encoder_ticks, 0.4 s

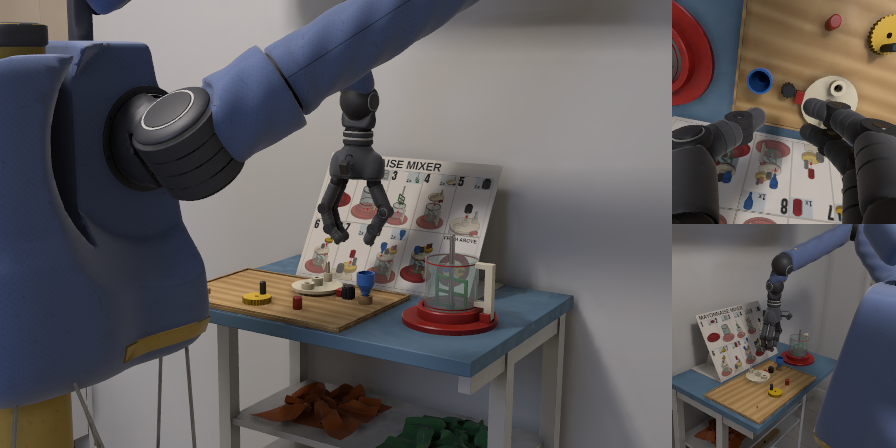R joints 128 30 -122 126 -62 22 74, 598 -110 140, -3 1 -100, -30 95 2, 38, tips 0 -31 176, 15 29 178, -15 29 178. Torso joints 566. Camera -806 -1283 514, 74 64 -19, 66 -75 0
3508,2393,662,3484,1344,2294,2891,38,0,-31,176,15,29,178,-15,29,178,566

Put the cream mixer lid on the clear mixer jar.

3455,2298,689,3477,1370,2232,2983,38,0,-31,176,15,30,178,-15,29,178,567
